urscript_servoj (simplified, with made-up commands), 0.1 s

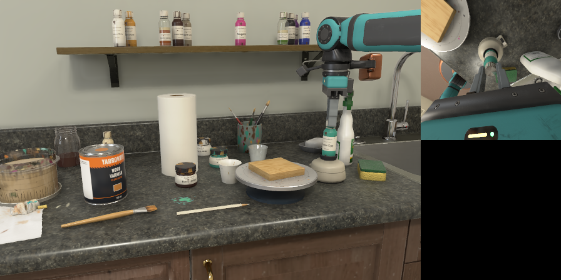R joints -4 -9 97 0 91 126, 564 34 163, 1 0 -100, 84 -54 0, 23. Camera -156 655 337, 91 -34 -24, -36 -93 -2
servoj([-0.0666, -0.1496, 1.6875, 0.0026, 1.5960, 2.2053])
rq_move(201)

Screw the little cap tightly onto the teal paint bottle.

servoj([-0.0685, -0.1465, 1.7066, 0.0003, 1.5831, 2.5916])
rq_move(255)
